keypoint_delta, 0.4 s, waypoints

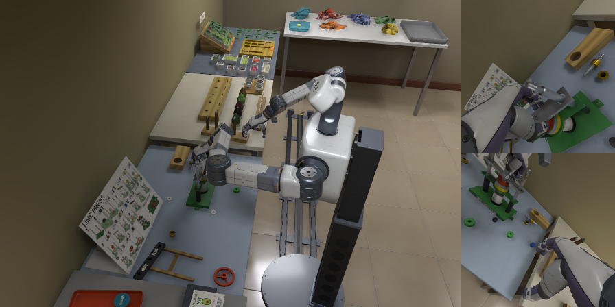R 151 1142 1620, 0 100 5, -100 0 5, 81, tips 15 -1 124, 24 95 125, 6 95 125, -10 40 66, -21 39 59. L -122 1156 1384, -4 98 -19, 99 1 -16, 28, tips 16 -24 124, 25 -66 126, 8 -67 126, -10 -43 56, -22 -42 51. Base. Camera 2088, 1 62 79, 100 -2 0

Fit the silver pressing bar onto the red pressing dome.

R501500500494499500503499499t500500500i500501500m500501500r500500500l501500500 L501498500504500499495500500t500502500i500498500m500498500r500500500l501500500 B500500500
